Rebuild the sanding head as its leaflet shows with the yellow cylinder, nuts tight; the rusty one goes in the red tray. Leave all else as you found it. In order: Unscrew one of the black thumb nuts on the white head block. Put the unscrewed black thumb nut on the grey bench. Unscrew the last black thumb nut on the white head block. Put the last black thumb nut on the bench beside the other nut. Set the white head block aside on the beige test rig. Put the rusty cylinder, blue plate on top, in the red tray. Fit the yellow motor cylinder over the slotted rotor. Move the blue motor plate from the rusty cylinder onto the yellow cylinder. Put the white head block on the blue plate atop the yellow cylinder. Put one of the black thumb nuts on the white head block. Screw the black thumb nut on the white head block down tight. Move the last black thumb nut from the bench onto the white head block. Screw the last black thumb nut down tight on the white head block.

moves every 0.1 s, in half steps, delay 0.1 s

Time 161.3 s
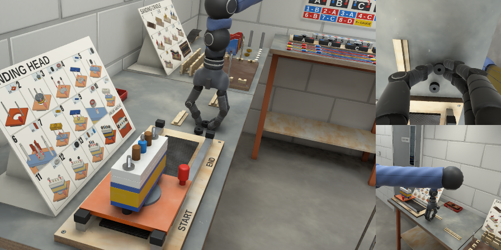C526 R525629515500600500596500472021t500478677i515521678m485522678e603501576

Rt500514495i500491497m500490497
Rm500490497
Rm500490497
Ri500492497
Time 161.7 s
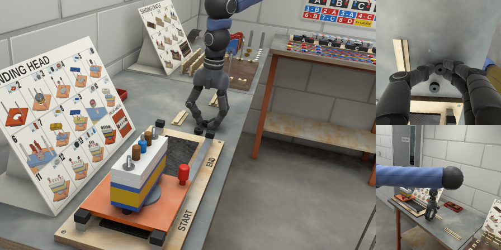C526 R525629515500600500596500472016t500481675i515519677m485521678e603501576

R502488498
R502474498
R502448498
R502416498
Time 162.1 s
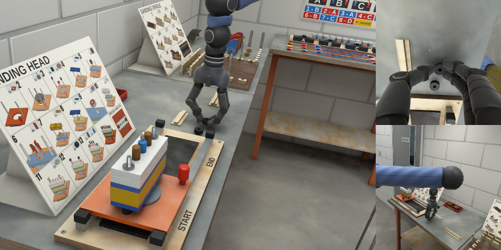C526 R525624515500600500596500472016t500481675i515519677m485520678e605499576

R501390496t500511496i500491497m500490496e527464501
R501374496t500513495i500490497m500488496e524456497
R501366494t500515494i500488496m500487495e522454495
R498366492t500516494m500486495e517454494
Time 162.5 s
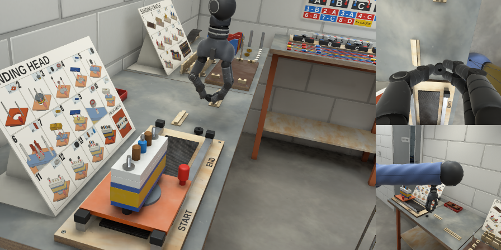C526 R525600515499600500596501472016t500481675i515519677m485520677e611491576

R494376483502496498500e499450488
R488388464502492498500e479442480
R479410439502486498500e460420467
R470432414500480498500e442392447
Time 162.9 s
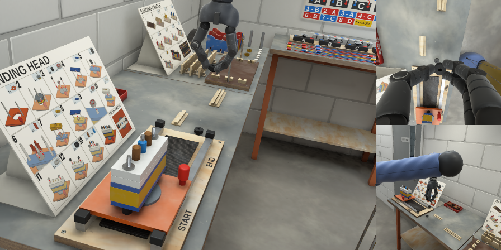C526 R523577509499600500597501477015t500481676i515519677m485520677e608478572

R462458398500474498500t500513495i500490497m500488496e427392436
R460478388500472498500t500514494i500489496m500487495e415424438
R459494384500472500500t500515493i500488495m500486495e408456442
R459498382498472500500e406470440
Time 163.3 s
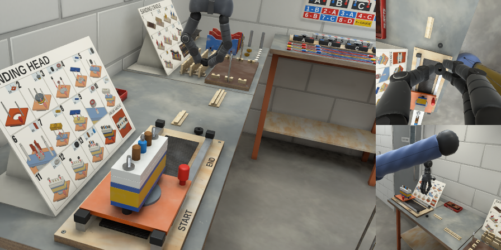C526 R514572486500600501600500496015t500481675i515519677m485520677e590459558

R459498382498472500500e407474436
R458498380498470500500e408478432
R458498380498470500500e409482429
R458498380498472500500e413486426
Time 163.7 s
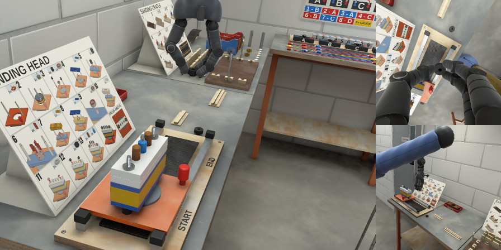C526 R505572462501600501598499517015t500481675i515518677m485520677e569452541

R456498380498472500500e416488424
R459500382498470500500e420492419
R457498382498470502500e423492416
R457498382498472502500e429494415
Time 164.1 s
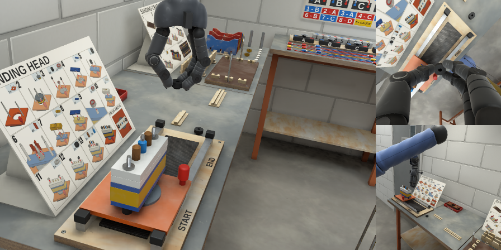C526 R496572438500600501593499537015t500481675i515518677m485520677e551448522

R463502393498476500500
R472508414498480500500e444524446
R480522443498486502500
R489540468498492502500t500513495i500489496m500488495
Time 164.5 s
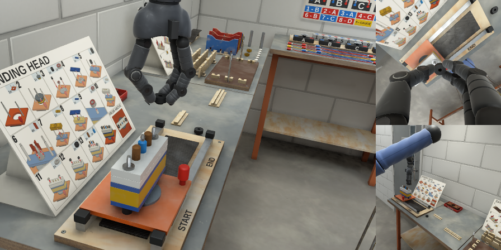C526 R489574420500600501586499551015t500481675i515518677m485520677e539450508

R497544484t500511496i500491497m500489496
R501534494498498500500t500510496i500492497m500490496
R501520496t500510497m500491497
R504508497
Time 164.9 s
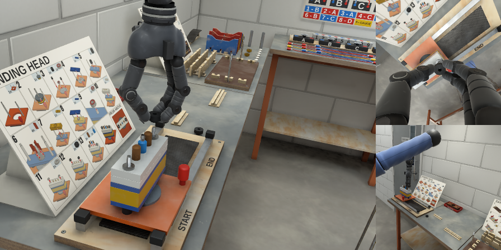C526 R488582418500600500585500552016t500481676i515518677m485520677e535455507

hold
hold
hold
hold
R502502500
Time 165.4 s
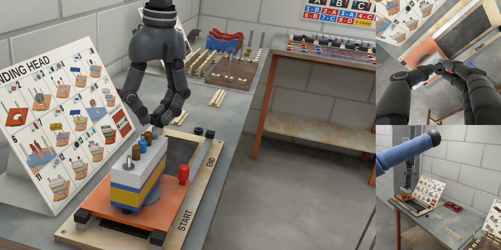C526 R488583418500600500585500552016t500480676i515518677m485520677e535456507

R502506500
R502510500
R502510498
R504510497
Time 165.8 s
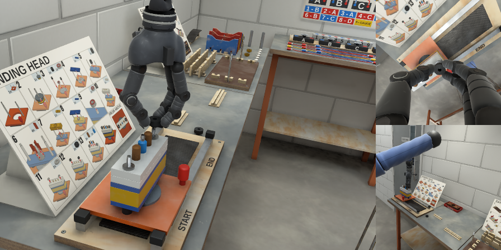C526 R488585419500600500585500552016t500481676i515518677m485520677e535457508

R504508497t500512495
Rt500514494i500491497m500489496
R502508498t500515494i500489497m500487496
Rt500515494i500488496m500486495
